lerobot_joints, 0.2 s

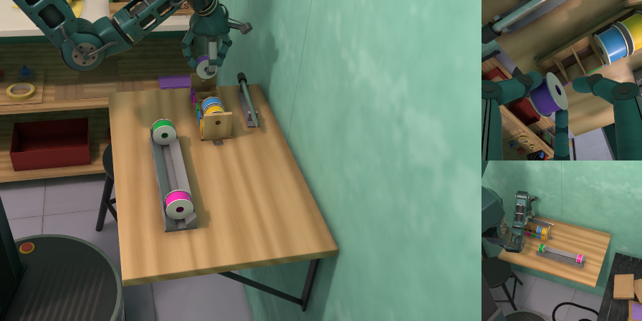R joints -27 23 101 11 -85 165, 488 234 960, 0 0 -100, -71 -71 0, 47, tips 0 -36 152, 21 12 149, -31 18 152. Torso joints 742. Base. Camera 550 -903 1610, 3 77 -64, 100 3 8
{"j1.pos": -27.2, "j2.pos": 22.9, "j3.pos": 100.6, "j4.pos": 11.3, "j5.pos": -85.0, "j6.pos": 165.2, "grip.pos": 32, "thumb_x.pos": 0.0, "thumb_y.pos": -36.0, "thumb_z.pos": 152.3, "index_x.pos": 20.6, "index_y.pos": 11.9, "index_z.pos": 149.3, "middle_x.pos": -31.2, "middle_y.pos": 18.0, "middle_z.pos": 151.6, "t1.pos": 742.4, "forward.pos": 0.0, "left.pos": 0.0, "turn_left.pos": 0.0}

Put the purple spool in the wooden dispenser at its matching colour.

{"j1.pos": -27.2, "j2.pos": 22.8, "j3.pos": 100.5, "j4.pos": 11.3, "j5.pos": -84.8, "j6.pos": 165.2, "grip.pos": 22, "thumb_x.pos": 0.0, "thumb_y.pos": -28.0, "thumb_z.pos": 150.4, "index_x.pos": 20.3, "index_y.pos": 11.8, "index_z.pos": 148.6, "middle_x.pos": -20.7, "middle_y.pos": 12.3, "middle_z.pos": 148.8, "t1.pos": 742.4, "forward.pos": -0.2, "left.pos": 0.0, "turn_left.pos": 0.0}
